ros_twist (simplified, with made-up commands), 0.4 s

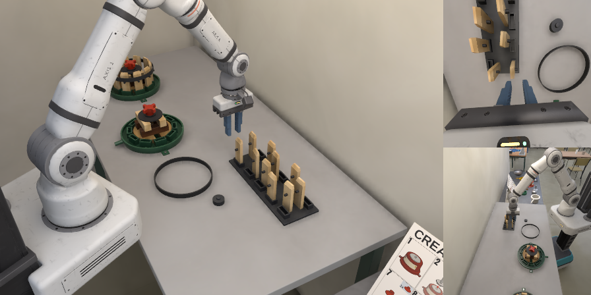R 565 -77 133, -1 1 -100, -94 34 1, 23. Base. Camera -313 -759 896, 62 51 -60, 62 -78 -2

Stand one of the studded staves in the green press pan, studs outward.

twist: {linear: {x: 0.005, y: -0.038, z: -0.002}, angular: {x: 0.01, y: 0.00, z: -0.13}}
gripper: {position: 0.023}
cmd_vel: {linear: {x: 0.000, y: 0.000}, angular: {z: 0.000}}
